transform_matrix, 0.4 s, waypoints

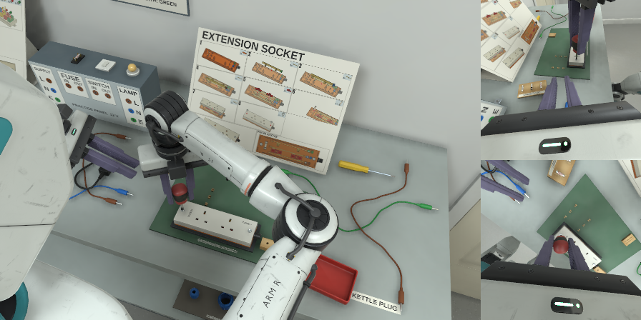R 452 -15 100, 0 0 -100, 61 -79 0, 35. L 475 125 104, 24 -73 -64, -95 -31 0, 20. Camera 51 -293 821, 59 21 -78, 36 -93 3
right matrix: 0.795 0.607 0.000 0.452 0.607 -0.795 0.002 -0.015 0.002 -0.002 -1.000 0.100; gripper: 0.035
left matrix: 0.199 -0.951 0.236 0.475 -0.611 -0.308 -0.729 0.125 0.766 0.001 -0.643 0.104; gripper: 0.020

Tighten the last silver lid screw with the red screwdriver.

right matrix: 0.953 -0.304 0.001 0.452 -0.304 -0.953 0.002 -0.014 0.000 -0.002 -1.000 0.096; gripper: 0.025
left matrix: 0.203 -0.950 0.238 0.476 -0.610 -0.312 -0.729 0.125 0.766 0.003 -0.642 0.103
